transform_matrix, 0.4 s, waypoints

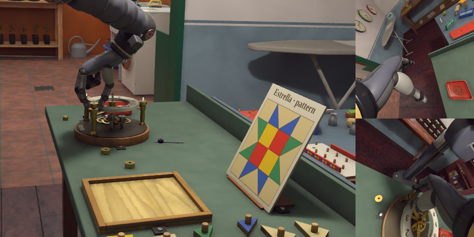R 391 -348 908, -3 3 -100, -90 43 4, 15, tips 14 32 124, 24 62 125, 6 60 125, -10 43 56, -22 42 51. L 630 -25 1109, 0 0 -100, -100 0 0, 96, tips 15 12 123, 21 -106 124, 4 -106 125, -13 -107 122, -28 -104 102. Base. Camera -136 -1465 1230, 55 79 -28, 83 -56 5
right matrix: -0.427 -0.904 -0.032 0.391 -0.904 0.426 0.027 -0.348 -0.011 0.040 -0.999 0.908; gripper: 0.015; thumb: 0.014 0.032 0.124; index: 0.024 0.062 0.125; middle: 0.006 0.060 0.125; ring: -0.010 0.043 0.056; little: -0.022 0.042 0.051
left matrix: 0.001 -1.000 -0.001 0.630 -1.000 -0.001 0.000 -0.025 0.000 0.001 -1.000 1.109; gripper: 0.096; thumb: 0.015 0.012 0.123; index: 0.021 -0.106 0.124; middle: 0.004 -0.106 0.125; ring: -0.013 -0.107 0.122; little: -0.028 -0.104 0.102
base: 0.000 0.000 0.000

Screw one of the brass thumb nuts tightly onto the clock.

right matrix: -0.669 -0.743 -0.021 0.390 -0.743 0.669 0.033 -0.347 -0.010 0.038 -0.999 0.907; gripper: 0.000; thumb: 0.015 0.047 0.119; index: 0.023 0.055 0.123; middle: 0.006 0.053 0.122; little: -0.021 0.042 0.051
base: 0.000 0.000 0.001
